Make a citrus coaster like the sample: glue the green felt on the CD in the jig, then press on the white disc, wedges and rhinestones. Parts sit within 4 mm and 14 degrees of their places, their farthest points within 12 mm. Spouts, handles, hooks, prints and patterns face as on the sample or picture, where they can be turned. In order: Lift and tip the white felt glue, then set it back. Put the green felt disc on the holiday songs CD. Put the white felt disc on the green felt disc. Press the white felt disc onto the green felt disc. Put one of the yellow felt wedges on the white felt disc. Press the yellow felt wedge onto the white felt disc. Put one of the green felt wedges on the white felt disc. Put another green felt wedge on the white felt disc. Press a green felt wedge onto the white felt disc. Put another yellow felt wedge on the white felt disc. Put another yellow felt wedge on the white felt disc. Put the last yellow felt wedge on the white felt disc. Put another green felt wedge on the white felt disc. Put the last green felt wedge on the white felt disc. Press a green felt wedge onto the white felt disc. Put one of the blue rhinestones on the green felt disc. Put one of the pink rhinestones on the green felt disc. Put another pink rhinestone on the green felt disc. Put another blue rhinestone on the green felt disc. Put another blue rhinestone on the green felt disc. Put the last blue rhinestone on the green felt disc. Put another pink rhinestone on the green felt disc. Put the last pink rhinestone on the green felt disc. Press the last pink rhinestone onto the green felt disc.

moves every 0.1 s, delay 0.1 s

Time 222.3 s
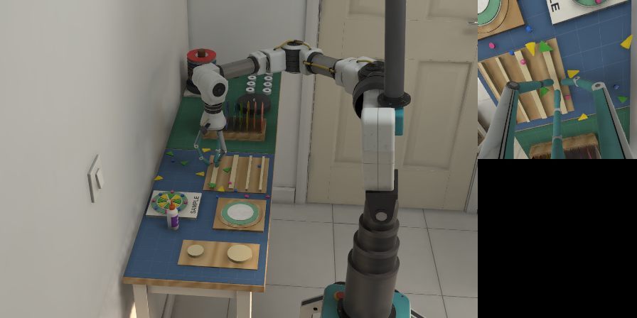C534 R474820728499600498436501577019t500484699i514508699m486508700e546748781

R487499560502491500500
R487499559502491499500
R488501555501491499500
R489503549501492500500
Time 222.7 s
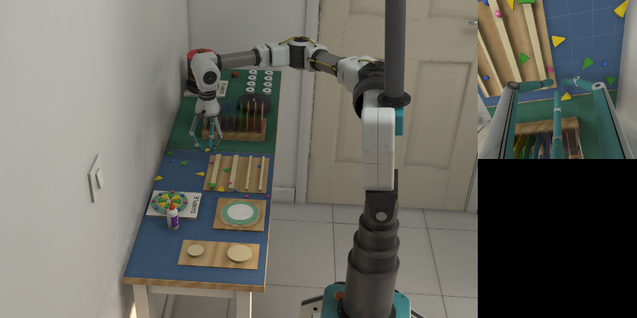C534 R469820751500600499427500569019t500484699i514508699m486508700e552747785

R493507533
R496510516
R499509504501499500500
hold
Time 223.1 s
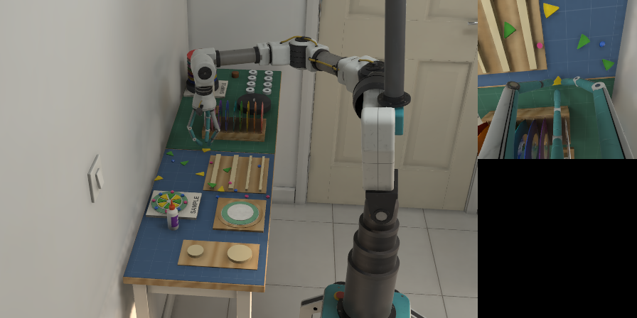C534 R466824762500600499424500565019t500484699i514508699m486508700e553747786

hold
hold
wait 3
R501497499
hold
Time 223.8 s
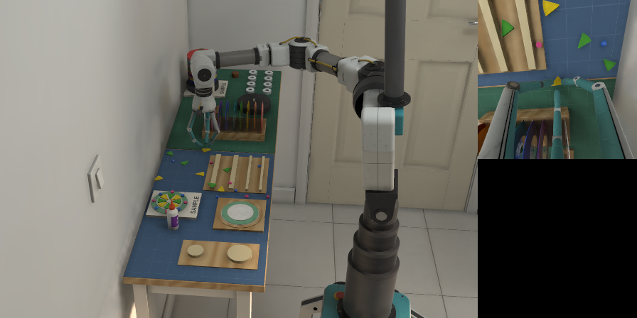C534 R466824762500600500423500564019t500484699i514508699m486508700e553747786

hold
hold
R500505499
R500512499
R500515498
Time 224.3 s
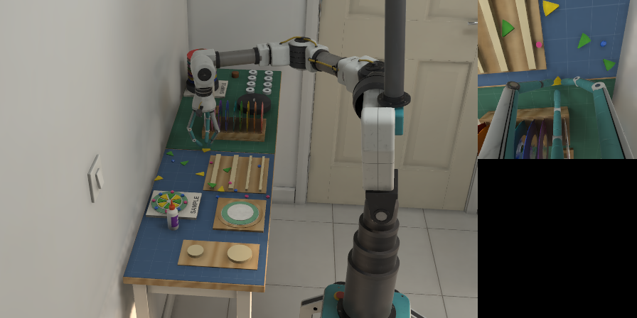C534 R466824762500600500423500564019t500484699i514508699m486508700e553747786

R501512498
R501506499
hold
hold
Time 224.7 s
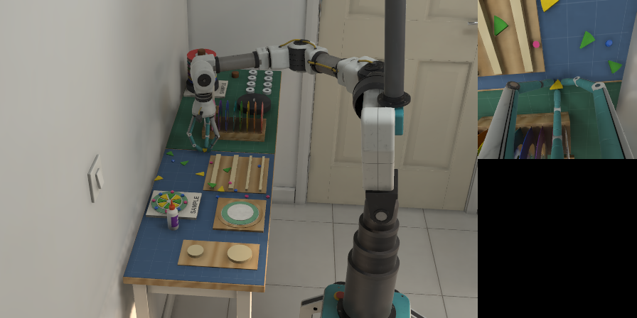C534 R466829762500600500423500564019t500484699i514508699m486508700e553749785

hold
Rt500504500i496498500m504498500
hold
Rt500504500i496498500m504498500
Rt500504500i496498500m505497500
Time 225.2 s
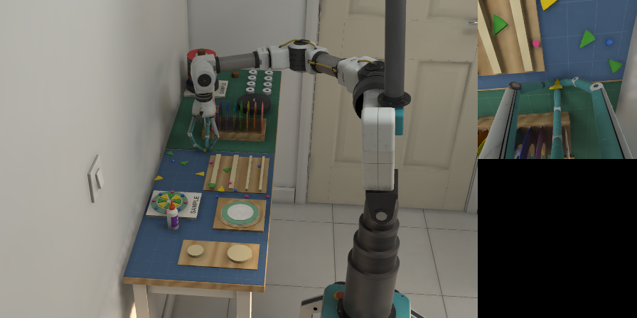C534 R466829763500600500423500564012t500488699i511506700m488507700e553749785

Rt500499500i499500500m501500500
R501500498t500502499i496498498m505497498
hold
Rt500503499i495497498m506497498
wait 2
R501491498m504498499
R502482496501501500500
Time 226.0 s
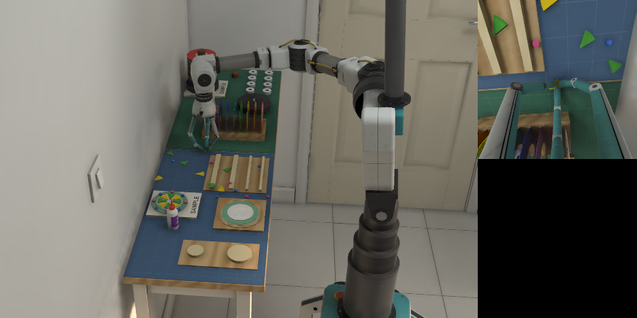C534 R466829763500600500423500564006t500491698i508505698m490505699e553749785

R505473485501505500500t500501500
R509472471500511500500
R513480457500516500500
R515490449500520500500
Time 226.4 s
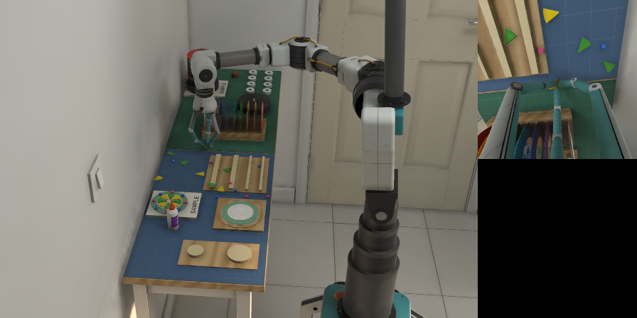C534 R468822758500600501427499569006t500491698i508504698m491505699e553747785

R517497445500521500500
R517499444500522500500
R518499443500522499500
R517499443499522499500e485504489
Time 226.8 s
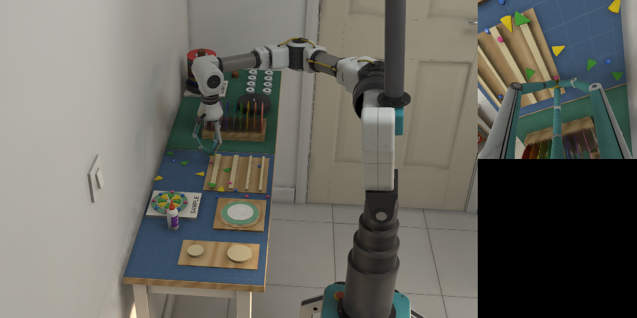C534 R473820739500600501447499585006t500491698i508504698m491505699e550748784

R517499443499522500500
R517499444500522500500
R518499444500522500500
R517499444500522500500
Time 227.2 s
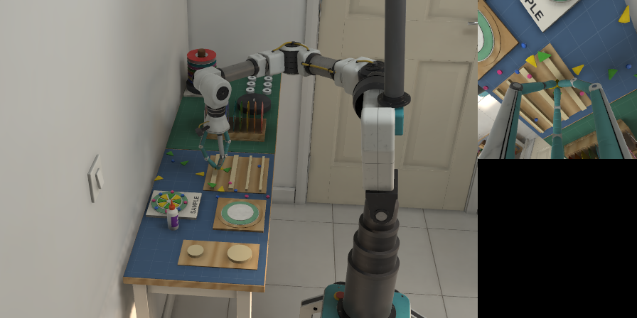C534 R479820718500600501473499596006t500491698i508504698m491505699e543749779

R517499444499522500500
R517499443499522500500
R518499444499522500500
R518499444500522500500
